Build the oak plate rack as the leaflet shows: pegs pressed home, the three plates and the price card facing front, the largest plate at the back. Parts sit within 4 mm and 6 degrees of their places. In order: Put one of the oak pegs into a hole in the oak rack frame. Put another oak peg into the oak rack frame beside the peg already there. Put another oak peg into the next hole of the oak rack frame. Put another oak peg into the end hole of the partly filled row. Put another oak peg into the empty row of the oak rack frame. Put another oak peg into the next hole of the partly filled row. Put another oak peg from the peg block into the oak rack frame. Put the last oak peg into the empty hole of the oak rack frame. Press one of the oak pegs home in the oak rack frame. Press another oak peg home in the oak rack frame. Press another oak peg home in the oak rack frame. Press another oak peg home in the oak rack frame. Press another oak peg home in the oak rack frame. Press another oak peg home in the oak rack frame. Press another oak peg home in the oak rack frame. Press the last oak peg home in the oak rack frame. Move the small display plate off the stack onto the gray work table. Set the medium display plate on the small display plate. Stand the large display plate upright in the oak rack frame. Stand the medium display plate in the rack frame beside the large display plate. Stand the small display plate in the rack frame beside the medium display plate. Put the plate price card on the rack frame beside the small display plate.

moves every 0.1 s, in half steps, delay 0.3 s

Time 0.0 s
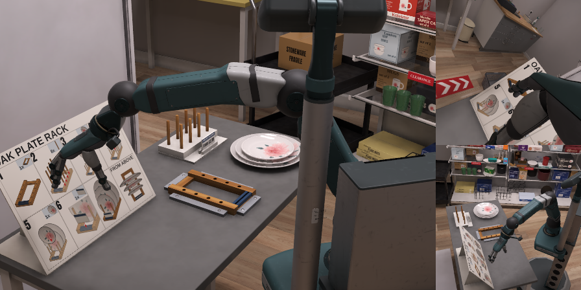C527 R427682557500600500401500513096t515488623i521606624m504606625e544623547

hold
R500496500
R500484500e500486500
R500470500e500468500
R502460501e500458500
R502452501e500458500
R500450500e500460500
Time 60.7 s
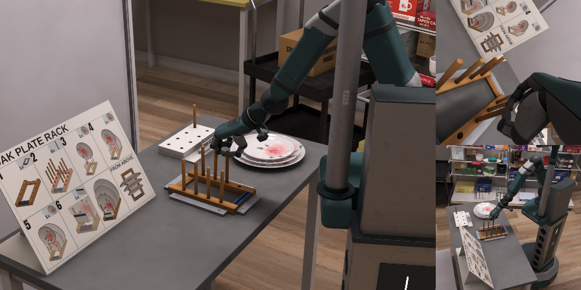C527 R510712646495598519404490525000t518535606i519555608m506545563e587590611

hold
R502504501
Rt501504499i501496498
Rt500501499i500498499
R503502499t500499500i500501500
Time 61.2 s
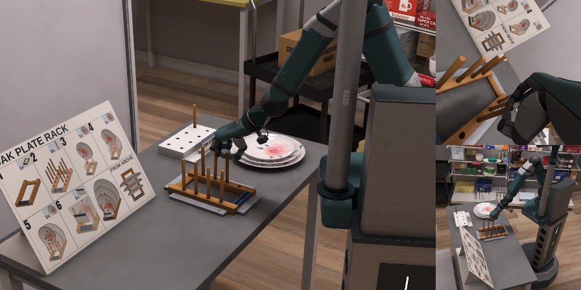C527 R510713646495598519404491525000t517535606i519555607m506545563e586590611

Rt500497500i500503500
R503498499t500494501i500505500
R502488501t500491501i499510500m500499505
R502474501t500495500m500498507
R500464500t500499500i499505500m500499509
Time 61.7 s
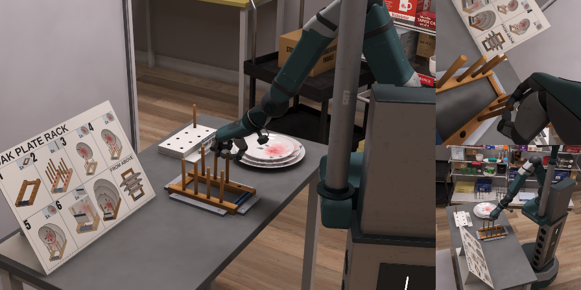C527 R511713646495598519404491525003t517533606i519557608m506545563e586590611

R497458508500502500500
R488468540500508500500m500501504
R478482577500512500500
R471494603500516500500m500500502
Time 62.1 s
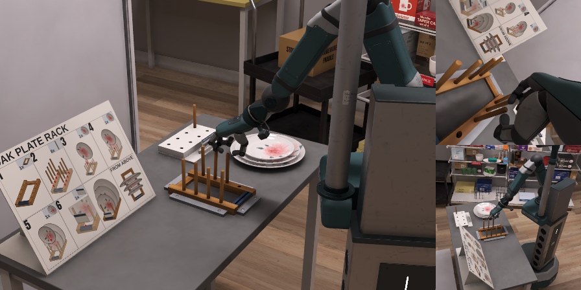C527 R511707646495598519404491525012t517527606i518566608m506543571e591588609

R469500616500518500500
R468500621500516500500m500500501
R467500622502516501500
R467502622502514501500
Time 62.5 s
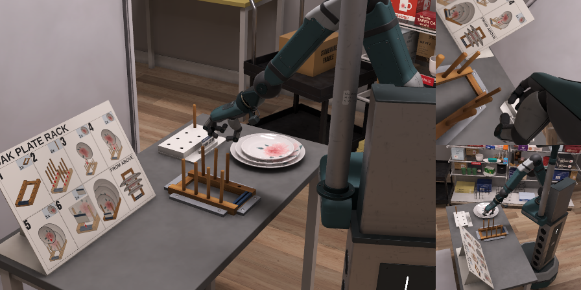C527 R505703663497598519407491535011t517528606i518566608m506543574e586591616

R469502623502514501500
R469500623502512501500
R467500622502512501500
R467502622502512501500
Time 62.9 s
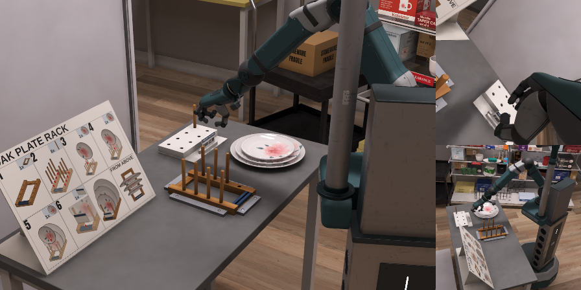C527 R498704689500598519411491545011t517528606i518566608m506543574e578600629

R468502621502510501500
R471502610502508501500
R475504596502508501500
R483514570
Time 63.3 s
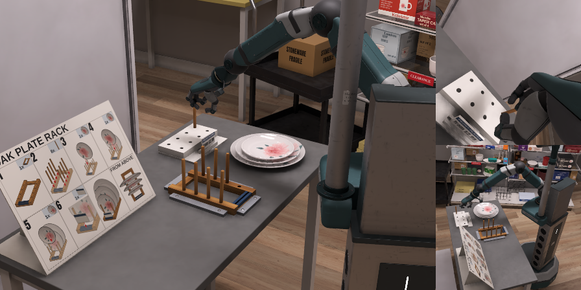C527 R490704716502598519416491553011t517528606i518566608m506543574e571615642

R490524544502502501500
R495516518
hold
R500498500
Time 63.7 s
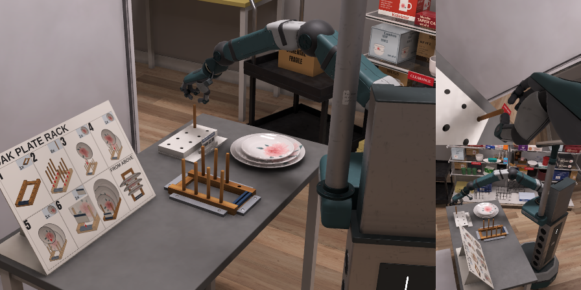C527 R486706734503598519418492557011t517528606i518566608m506543574e567629650

hold
R500504500t500505500i500495500
R500514500
R500526500
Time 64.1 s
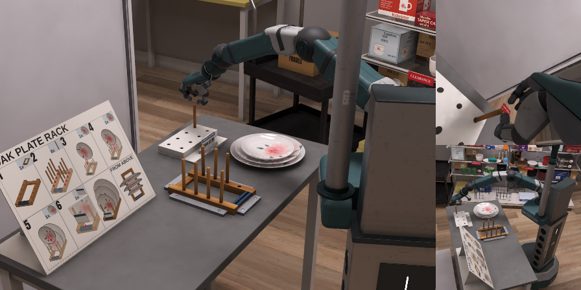C527 R485708735503598519418491557011t517528606i518566608m506543574e567630651

R500528500i500495500
R500522500i500495500
R500512500t500501500
Rt500502500i501495500
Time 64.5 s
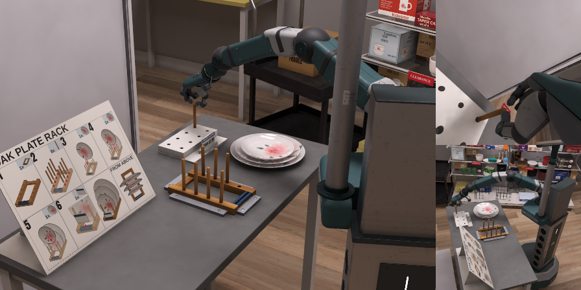C527 R485712735503598519418491557004t517533606i518561608m506543574e566632651

R500502500t500503500i501495500
R500502500t500499499i500499499
Rt500501498i500498498m500500499
R501496498t501504497i501497497m500500497
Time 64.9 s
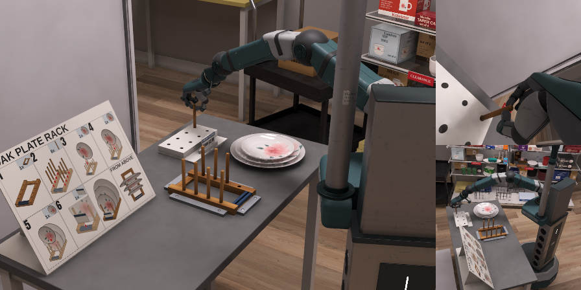C527 R485714735503598519418491557000t517535607i519556609m506543574e566633652

R501476498t501505498i501496498
R501456498t501505498i501495498m500500497
R503440492t501505498m500500497
R508434481m500500497
R520446444500496500500t501506498m500500497
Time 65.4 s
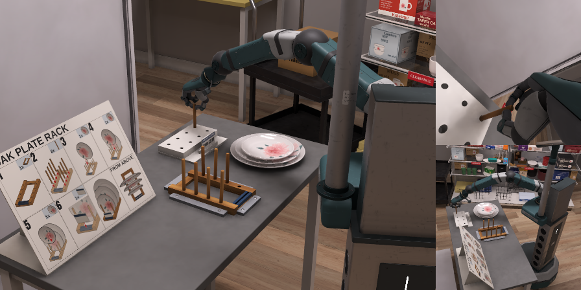C527 R485711735503598519418491557000t518535605i519556607m506543572e567630651

R534464405500494500500i501495498m500500497
R543476384500492500500
R545484381498490499500m500500497
R543490380498490499500
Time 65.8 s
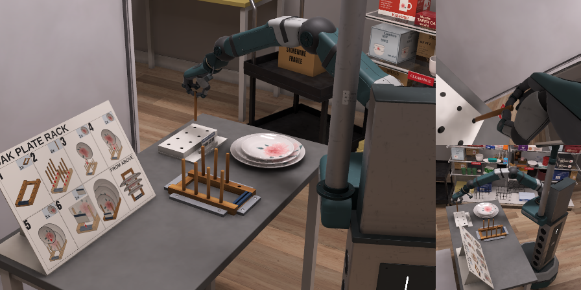C527 R488699726502598520417490555000t518535606i519555607m506544568e572614642

R543492377498490499500m500500497
R544496376498488499500
R543500377498488499500
R543504377498486499500m500501499
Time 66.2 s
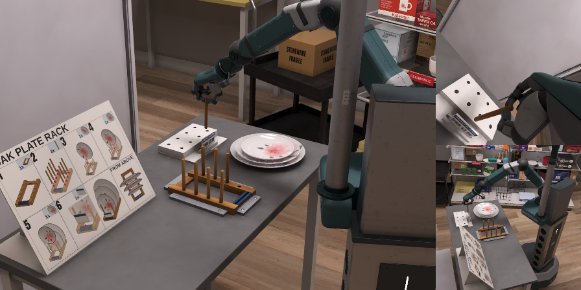C527 R498695701500598520414490549000t518535606i519555608m506544565e582598627

R541506376498484499500
R541508376498484499500
R540514378498482499500
R537518386498482499500
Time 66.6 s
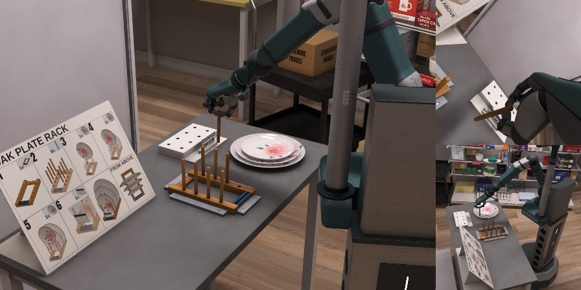C527 R507695674498598520409490540000t518535606i519555608m506544563e592588614

R533520399498484499500
R524524424497488498500
R512526453498492499500
R504518476t501504498
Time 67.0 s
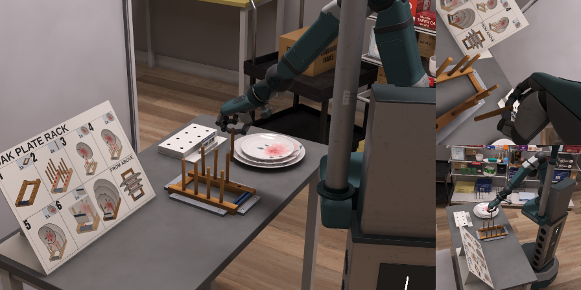C527 R517698649496598520405490529000t518535606i519555608m506545563e601584605

Rt501503499i500497498
R499502497498500499500t501502500i500498499m500500502
hold
R500504500t500502499m500500503
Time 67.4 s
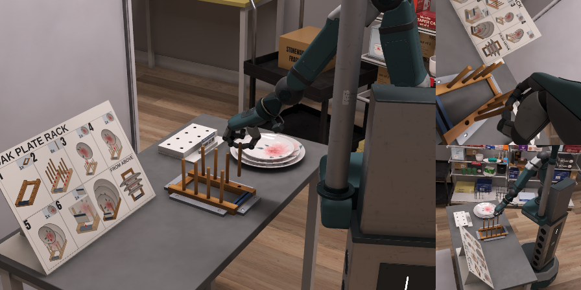C527 R519702641495598519403490524000t518535606i519555608m506545563e601584604

R502518501
R502534504
R499534504
R501524503
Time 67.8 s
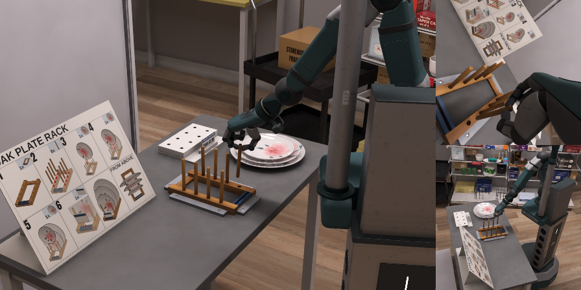C527 R519703641495598519403491524001t518534607i519556608m506545565e599585605

R503516499
R500514500
R500516500500500500500
R500518500
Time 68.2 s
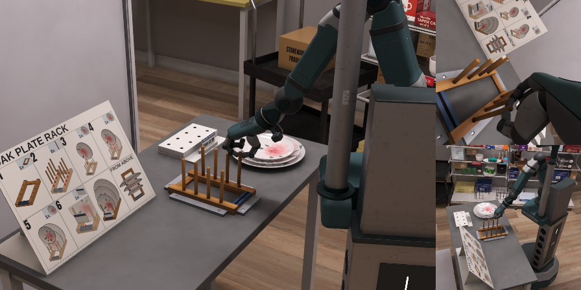C527 R519710641496598519403491524001t518534606i519555608m506545566e594587607

R500512500
Rt500503499i500497499m500499502
Rt500504499m500499501
Ri500496498
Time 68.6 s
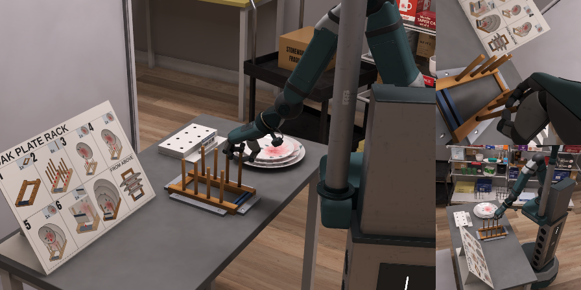C527 R519713641495598519403491524000t518535606i519555608m506545565e591588608

Rt501506498m500500499
R502500501t501506497i501495497
R502496501m500500498
R499494497
R500492493t500506497
